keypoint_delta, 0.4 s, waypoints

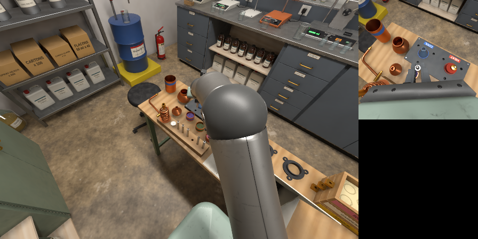R 105 569 586, 10 79 60, 99 -1 -16, 11. Base. Head 46 53. Camera 766, 0 80 60, 100 0 0

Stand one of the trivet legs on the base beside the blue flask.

R528545630501500498480500504 B500500500
